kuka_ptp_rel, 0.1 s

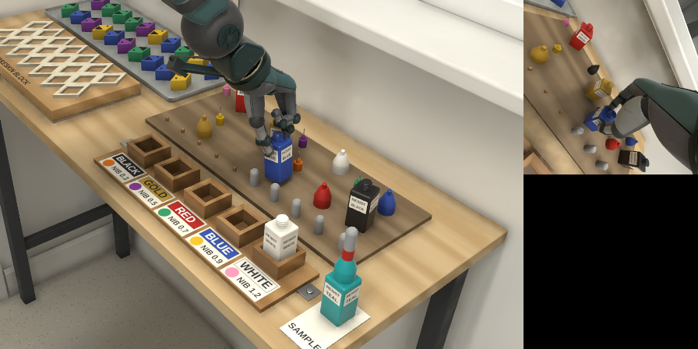R joints -4 61 90 -10 -21, 695 42 75, 7 -21 -97, 94 34 0, 15, tips 15 26 125, 15 70 126, 6 44 71. Torso joints 757. Camera 208 -632 606, 46 67 -58, 84 -53 6

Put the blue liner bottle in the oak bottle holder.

PTP_REL {A1 0.23, A2 -1.40, A3 1.13, A4 0.31, A5 -0.18}
GRIP(0.9)
